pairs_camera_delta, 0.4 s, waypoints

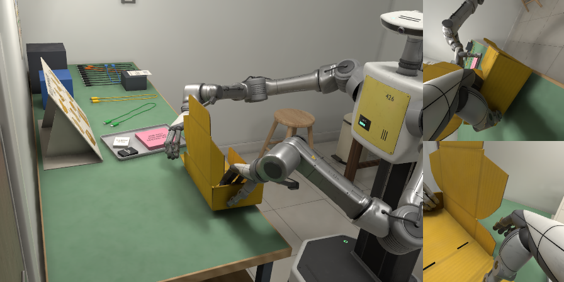R -82 38 1390, 20 98 0, -69 14 -71, 104, tips 9 -10 133, 25 113 135, 7 113 135, -11 113 131. L 50 169 1148, -53 79 31, 23 48 -84, 9, tips 17 -38 133, 24 -63 134, 6 -63 135, -11 -63 131. Base. Camera 1510, 7 -89 -44

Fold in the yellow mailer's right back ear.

R: position x=-12 y=-11 z=+23 rotation rx=+10.6 ry=-13.0 rz=+1.6 thumb thumb_x=+0 thumb_y=+0 thumb_z=+1 index index_x=+0 index_y=+1 index_z=+0 middle middle_x=+0 middle_y=+0 middle_z=+0 ring ring_x=+0 ring_y=+0 ring_z=+0 | L: position x=+14 y=-38 z=-13 rotation rx=+2.3 ry=+5.6 rz=-15.4 grip=+30 thumb thumb_x=-3 thumb_y=+16 thumb_z=+1 index index_x=+1 index_y=-17 index_z=+1 middle middle_x=+0 middle_y=-16 middle_z=+1 ring ring_x=+0 ring_y=-16 ring_z=+1 | base forward=+0 left=+0 turn_left=+0.0
